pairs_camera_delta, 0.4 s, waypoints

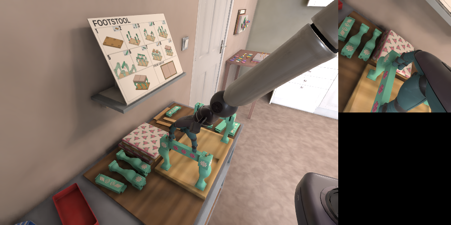R 51 114 630, -2 83 55, -78 -36 51, 85, tips 15 -4 124, 24 95 125, 7 96 125, -10 41 63, -22 40 57. Base. Camera 659, 1 -84 -55

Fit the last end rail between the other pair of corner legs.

position x=+1 y=-5 z=-5 rotation rx=+0.2 ry=+0.0 rz=-0.1 grip=-1 thumb thumb_x=+0 thumb_y=+2 thumb_z=+1 index index_x=+0 index_y=+1 index_z=+0 middle middle_x=+0 middle_y=+0 middle_z=+0 ring ring_x=+0 ring_y=+0 ring_z=+0 little little_x=+1 little_y=+0 little_z=+0 | base forward=+0 left=-1 turn_left=+0.0
